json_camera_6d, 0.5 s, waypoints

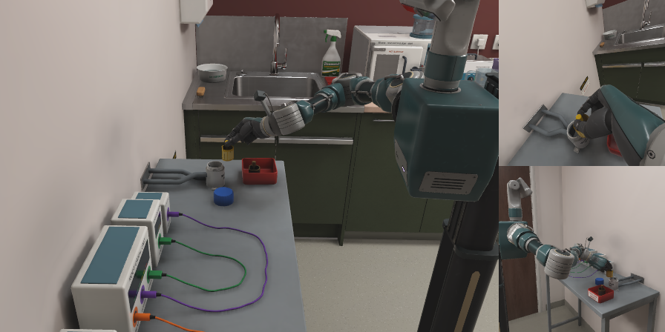R -64 -75 1328, -79 57 20, -10 -45 89, 1, tips 15 36 124, 16 58 125, 7 45 62, -10 42 56, -22 42 51. Base. Camera 685, 2 -89 -45
{"arm": {"position": [-0.064, -0.075, 1.328], "rotation": [-0.599, -0.684, -0.416, -0.103, -0.450, 0.887], "gripper": 0.001, "thumb": [0.015, 0.036, 0.124], "index": [0.016, 0.058, 0.125], "middle": [0.007, 0.045, 0.062], "ring": [-0.010, 0.042, 0.056], "little": [-0.022, 0.042, 0.051]}, "base": [0.000, 0.000, 0.000]}

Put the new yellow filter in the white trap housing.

{"arm": {"position": [-0.101, -0.066, 1.330], "rotation": [-0.596, -0.665, -0.450, -0.162, -0.449, 0.879], "gripper": 0.000, "thumb": [0.016, 0.047, 0.120], "index": [0.018, 0.046, 0.121], "middle": [0.006, 0.045, 0.063], "ring": [-0.010, 0.042, 0.056], "little": [-0.022, 0.042, 0.051]}, "base": [0.000, 0.000, 0.000]}
